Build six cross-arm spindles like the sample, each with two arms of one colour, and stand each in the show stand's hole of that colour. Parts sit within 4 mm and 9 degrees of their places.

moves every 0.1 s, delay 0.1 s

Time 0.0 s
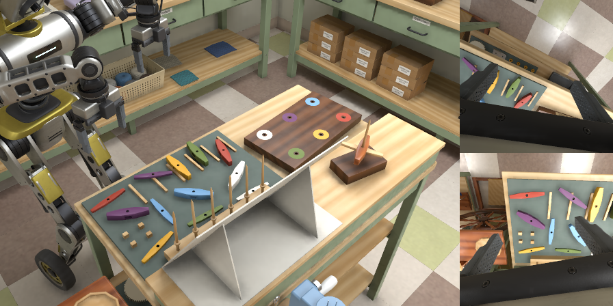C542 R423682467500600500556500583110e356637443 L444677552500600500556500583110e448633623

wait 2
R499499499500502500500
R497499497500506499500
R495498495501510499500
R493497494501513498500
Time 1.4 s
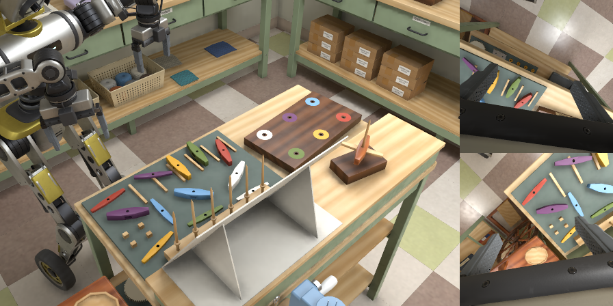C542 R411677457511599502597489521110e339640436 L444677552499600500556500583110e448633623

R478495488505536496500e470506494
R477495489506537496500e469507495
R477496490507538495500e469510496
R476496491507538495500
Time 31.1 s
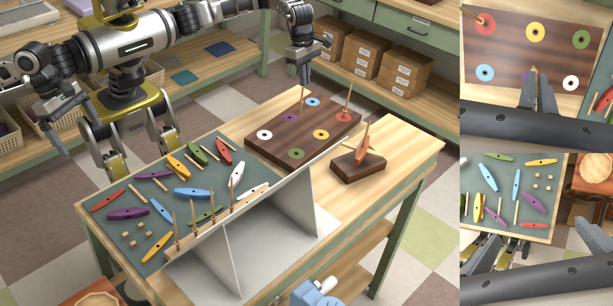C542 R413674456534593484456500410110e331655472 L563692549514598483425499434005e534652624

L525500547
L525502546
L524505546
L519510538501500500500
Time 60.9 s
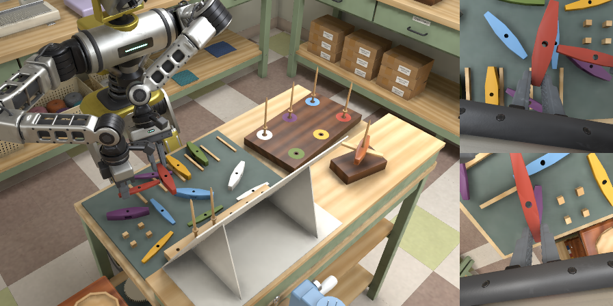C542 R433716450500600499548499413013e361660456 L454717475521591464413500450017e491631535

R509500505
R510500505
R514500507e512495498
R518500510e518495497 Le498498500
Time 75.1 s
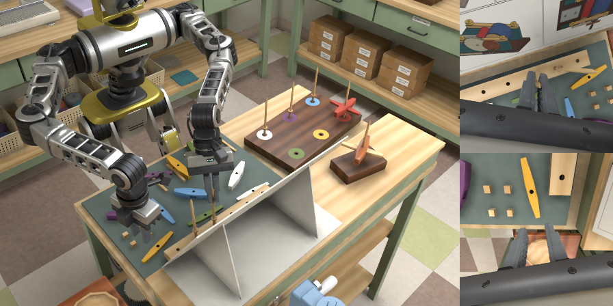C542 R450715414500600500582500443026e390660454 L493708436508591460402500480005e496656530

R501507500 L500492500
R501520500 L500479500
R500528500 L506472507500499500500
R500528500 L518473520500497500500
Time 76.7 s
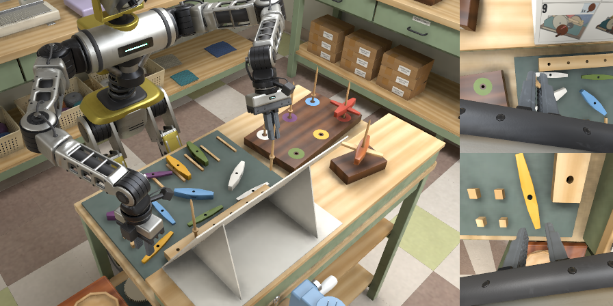C542 R451728414500600500583500444026e391666454 L535693483518591463410500456005e534643575

L536499540500494500500
L537499540500494500500e505501537
L537499540501493500500e503502536
L536498540501493500500e502506535
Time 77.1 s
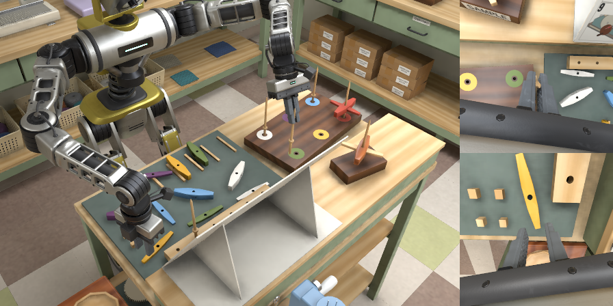C542 R451728414500600500583500444026e391666454 L551693501521591465415500448005e538645592

L536499540500494500500e501508533
L536500541500494500500e499507533
L536502540500493500500
L535505539500493500500
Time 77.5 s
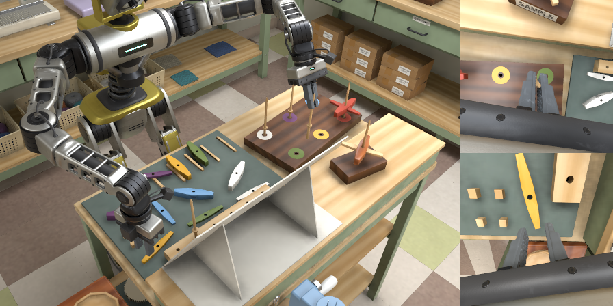C542 R451728414500600500583500444026e391666454 L566692518524591467420500440005e538648606

L529510532501495500500
L519515521501497499500
L510515510
L503508504500499500500
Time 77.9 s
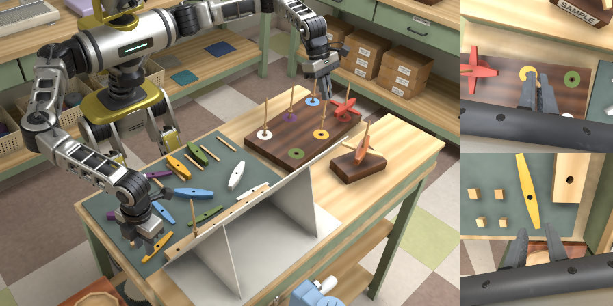C542 R451728414500600500583500444026e391666454 L578696532527591470425500434005e537652615

hold
hold
hold
hold
R500507501 L500505499
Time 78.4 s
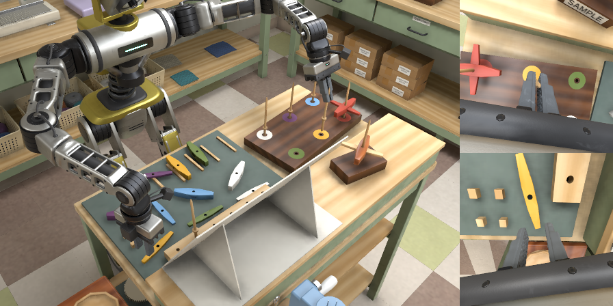C542 R451728414500600500583500444026e391666454 L579698533527591470425500434005e537652616

R500514501 L500510499
R500517500 L500512499
R500516500 L500512500499500501500
R500515500 L500515500
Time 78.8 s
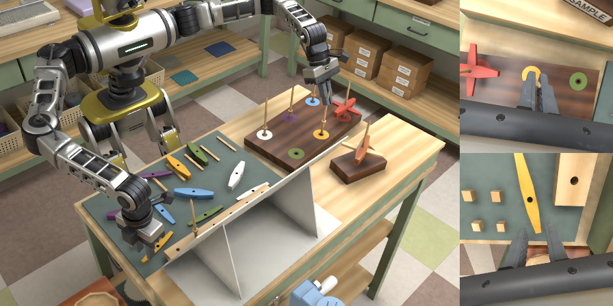C542 R451732415500600500583500444026e391668455 L579701532527591470425500434005e537653616

R500515500 L500518500
R501509500 L499512500
L500504500
hold
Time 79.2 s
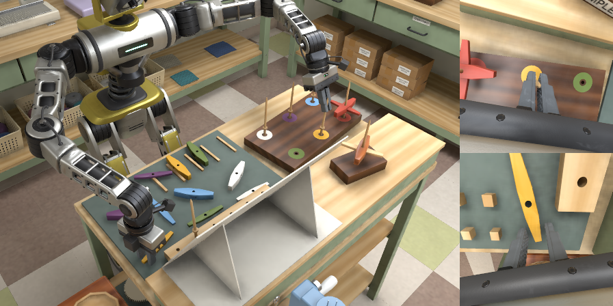C542 R451738414500600500583500444026e392671455 L579708532526591469425499434005e537655616

R500500500500501500473
hold
hold
hold
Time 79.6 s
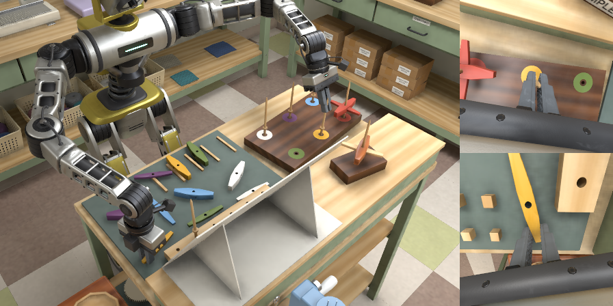C542 R451738415500600500582500443013e392671455 L579708532526591469425499434005e537655616

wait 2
L499500500500500500525
hold
L500500500
hold
R500494500 L500492500
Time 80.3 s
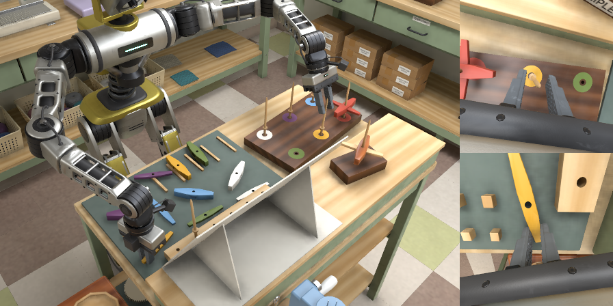C542 R451738415500600500582500443013e392671455 L579708532526591469425499434030e537655616

R500482500 L500479500
R495473507500502500500e486483497 L497467499
R488471519500505500500 L491461497
R481476530501508500500 L478469492e499486496
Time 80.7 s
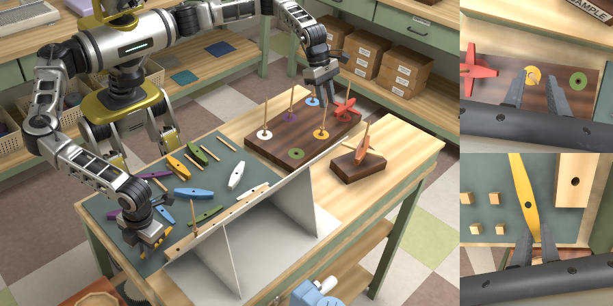C542 R450731416500600500582500442013e390667454 L578700532526591469425499434030e537653616

R478482537501510500500 L463487486
R476486541501512500500 L454502482
R475489542501512500500 L451509481
R475490542501512500500 L451511481500500499500
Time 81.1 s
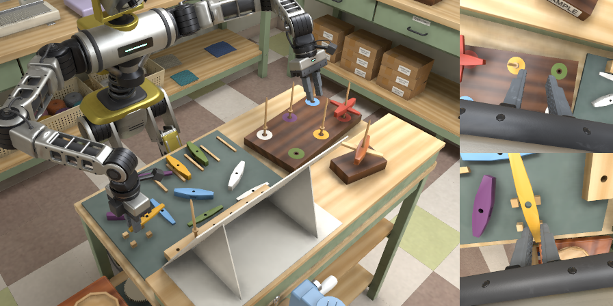C542 R441723430500600500573500432013e373662454 L564692527526591469425499434030e537649614

R475491542501512500500 L451512481
R476492541500512500500 L451513482e502494479
R477492540500511500500 L451513483e501491476
R479493536501510501500 L451512484
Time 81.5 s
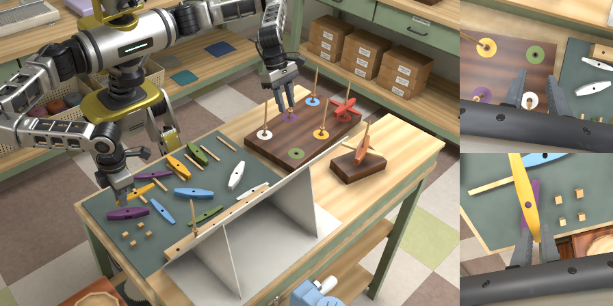C542 R430719448501600499560499420013e358661456 L543697519527591469425500434030e538648607

R483494528501508501500 L450513485
R489496518501505500500 L450513487
L450513488
L449513490
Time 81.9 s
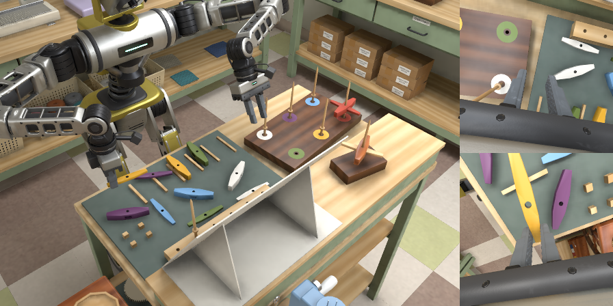C542 R423716460500600500550500414013e351660459 L522703512527591469425500434030e538645594

L449513492e491494459
L449512493499500500500
L448512494
L448513496
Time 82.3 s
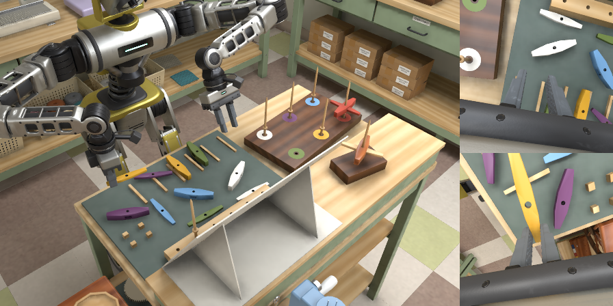C542 R423716461500600500550500413013e351660459 L500708508528591469425500433030e534643576

L448513497
L448513497500501500500e471502453
L449514497e467502455
L450516498500500500500
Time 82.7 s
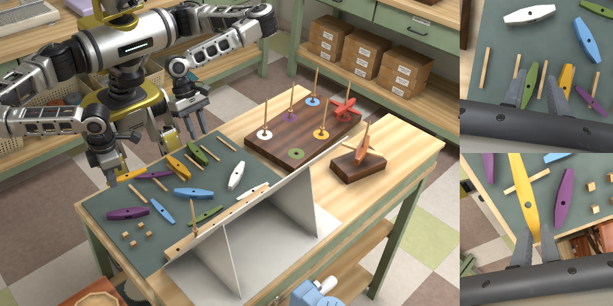C542 R423716461500600500550500413013e351660459 L478714507528591468425500434030e524644555

L452519498
L461522498
L476524499
L490518500
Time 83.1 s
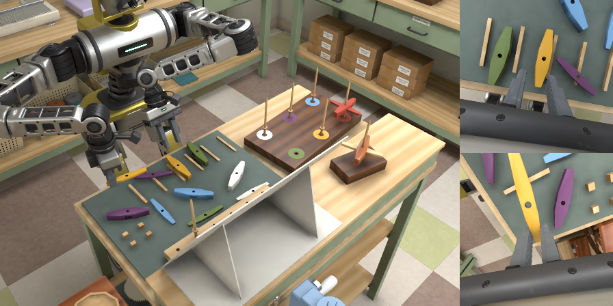C542 R423716461500600500550500413013e351661459 L458722506528591469425500434030e509649538

L497508500
L500502500
hold
hold
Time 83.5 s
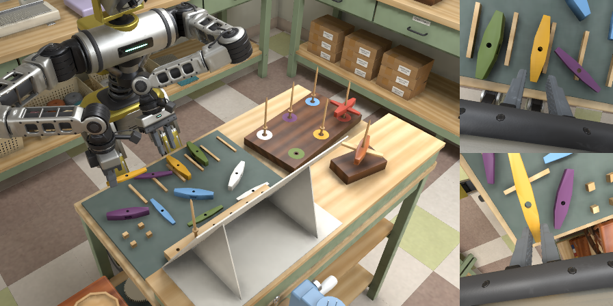C542 R423716461500600500550500413013e351661459 L455727506528591469425500434030e506653536

L500507500
L501513500
L501516500
L500516500
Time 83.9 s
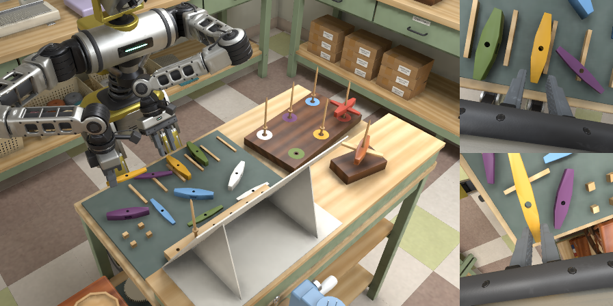C542 R423716461500600500550500413013e351661459 L455729506528591469425500434030e506654536

L500515500
L500513500
L500509500
hold
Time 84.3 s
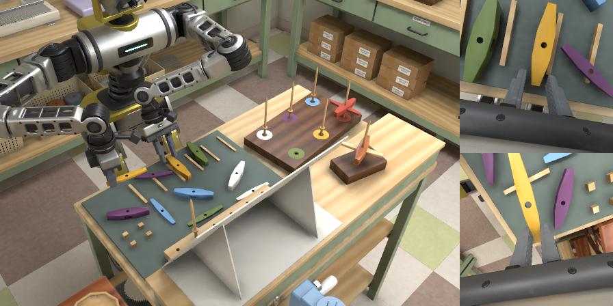C542 R423716461500600500550500413013e351661459 L456736506528591469425500434030e506658535

L500500500
L500499500500500500470
hold
L500500500
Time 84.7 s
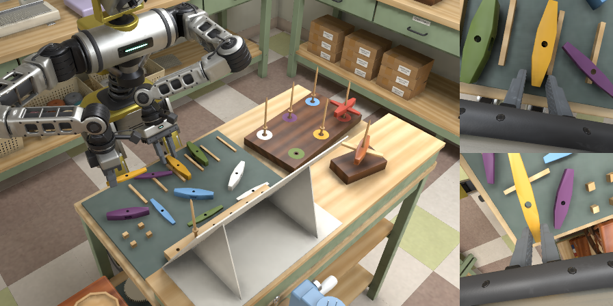C542 R423716461500600500550500413013e351661459 L456737506528591469425500434026e506659535

hold
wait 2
R512500507 L500488500
R523500514e525496491 L501474499500501500500
R526500515 L506465493500505500500
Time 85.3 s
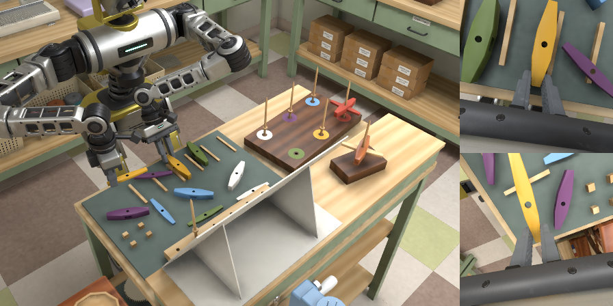C542 R425716462500600500550500413013e353660458 L455735506528591469425500434017e506658535

R522500512 L509463486500509500500
R513501508 L508468478500512500500
R505500503 L504475474500513500500
L494486477500509500500
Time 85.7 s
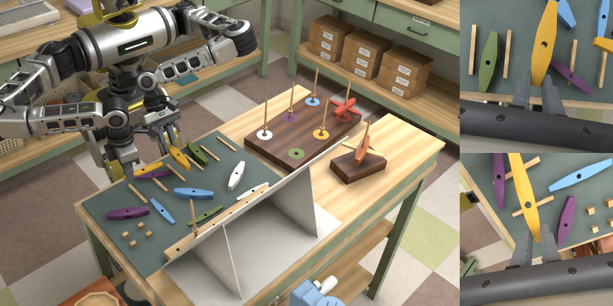C542 R434716467500600500550500413013e362660455 L458720500524591466418500443017e511648539

L486495484499504500500
L488500492
hold
hold
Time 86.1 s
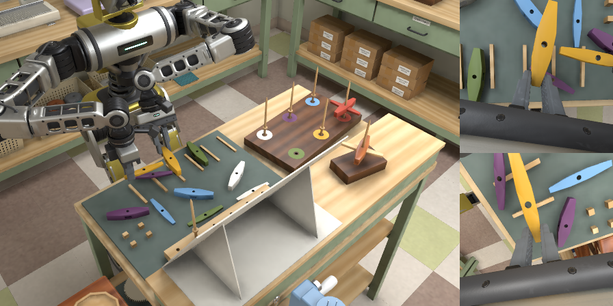C542 R434716467500600500550500413013e363660455 L455717493521591463413500450017e508647538

hold
hold
R502500501500502500500
R504500503
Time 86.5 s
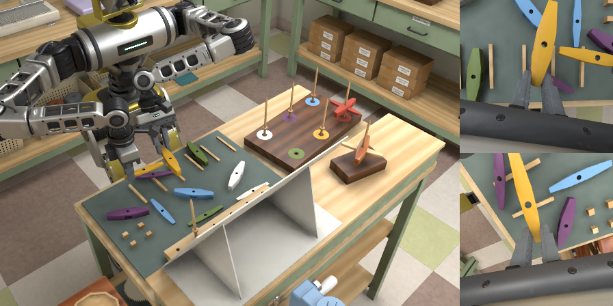C542 R434716467500600500550500413013e363660455 L455717493521591463413500450017e508647538

R506500504499501500500
R507500504
R509500505
R510500506
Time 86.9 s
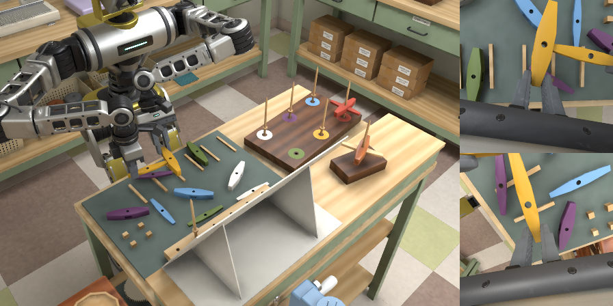C542 R437716469500600499548499412013e365660455 L455717493521591463413500450017e508647538

R514500508
R518500510
R520500512
R521500512
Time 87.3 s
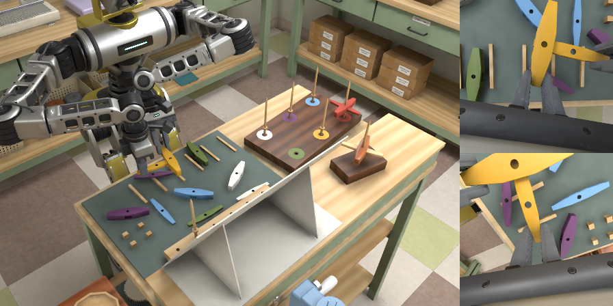C542 R443716473500600499548499412013e372660454 L455717493521591463413500450017e508647538

R520500511
R518500510
R511500506
hold
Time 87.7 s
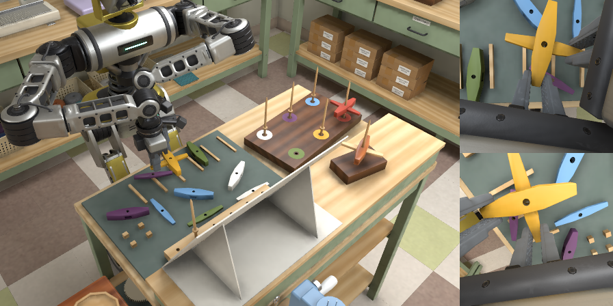C542 R451717477500600499548499412013e382660453 L455717493521591463413500450017e508647538

hold
hold
R500500500500500500513
hold
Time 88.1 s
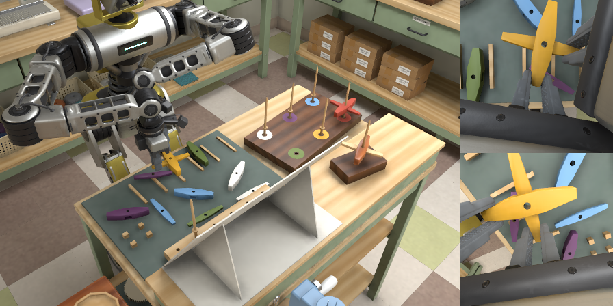C542 R451717477500600499548499412013e383660453 L455717493521591463413500450017e508647538

hold
hold
R499498499
R492489495
R482479490
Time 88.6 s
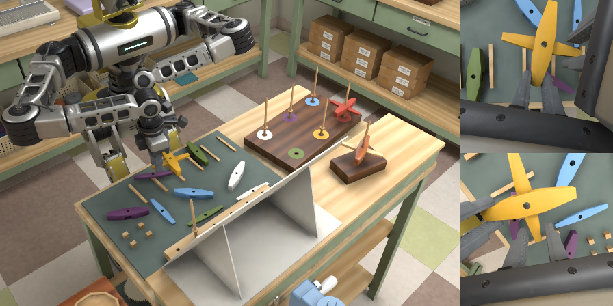C542 R451716477500600500548499412026e383660453 L455717493521591463413500450017e508647538

R472476481
R466478474 L501499500
R469484475 L508498500500497500500
R477490481e475494505 L516496501500493500500
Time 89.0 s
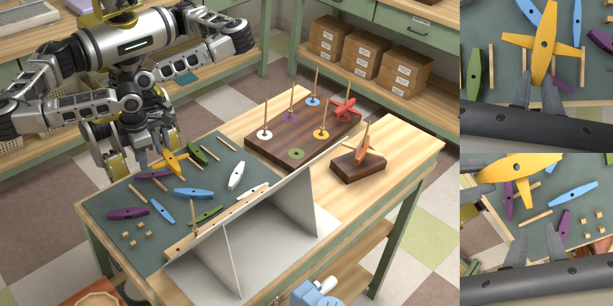C542 R441707469501600499548499412026e370657454 L455717493521591463413500450017e508647538

R488496490500500501500 L524494501500490500500
R496499496 L528493502500489500500
L530492502500488499500
R500500500 L530492502500488499500
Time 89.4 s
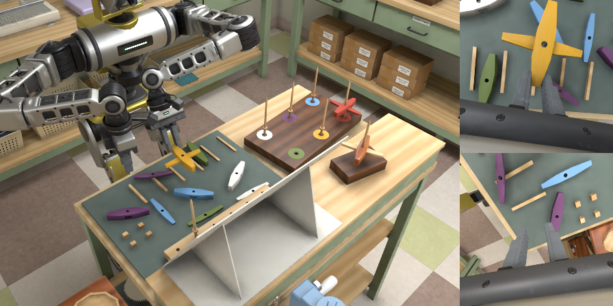C542 R434705464500600500548500412026e363655455 L464714493525591466420499440017e513646542

L530493502500488500500
L530493502500487500500
L530493502500487500500
L530492502500488500500
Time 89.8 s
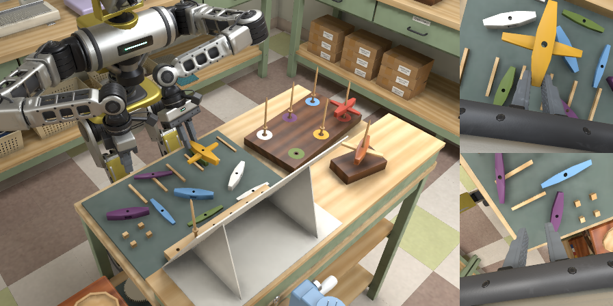C542 R434705464500600500548500412026e363655455 L477711495531591472433500426017e519645548

L530492502500488500500
L530493502500488499500
L530493502500488499500e508493513
L530493503500487500500
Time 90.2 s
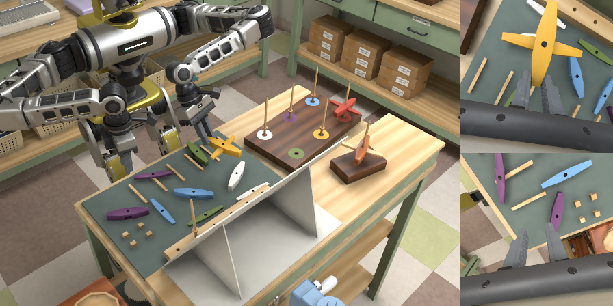C542 R434705464500600500548500412026e363655455 L490708495536591478447500415017e523644554

L529492503500487500500
L529492503500488500500
L529493504500488499500
L529493505500488499500
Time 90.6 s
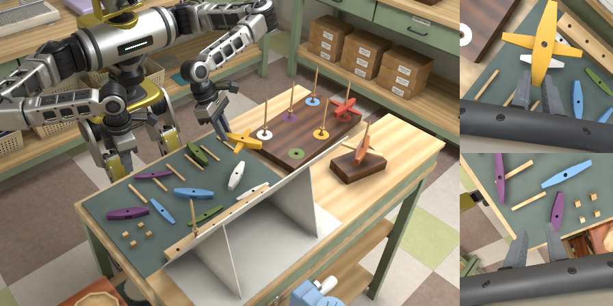C542 R434705464500600500548500412026e363655455 L503705497539591485464500407017e527642559

L529492505500488500500
L528492506500488500500
L528493506500488500500
L528493507500487499500
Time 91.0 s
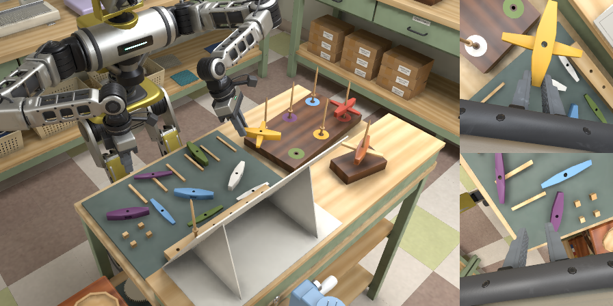C542 R434705464500600500548500412026e363655455 L515702499541591492481500402017e529641564

L528493507500487499500
L528492508500488500500
L528493509500488500500
L527493509499488500500
